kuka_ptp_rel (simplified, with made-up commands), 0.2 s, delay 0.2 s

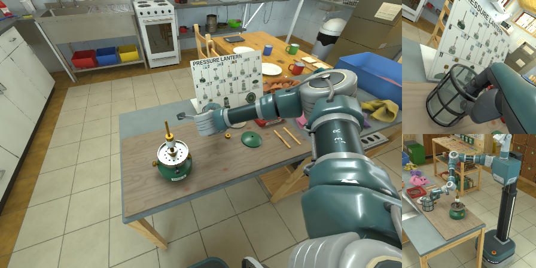R joints 94 45 -123 102 -157 77 -63, 635 -265 110, 32 -23 -92, 75 -52 40, 0, tips 16 37 123, 23 48 125, 6 49 125, -10 40 61, -21 39 55. Torso joints 702. Base. Head -20 48. Camera 128 -31 622, 63 -23 -74, -34 -94 0

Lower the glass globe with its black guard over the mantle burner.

PTP_REL {A1 0.76, A2 0.40, A3 0.20, A4 0.54, A5 0.53, A6 0.20, A7 -0.67}
SET_little({little_x -0.5, little_y 1.1, little_z -1.1})
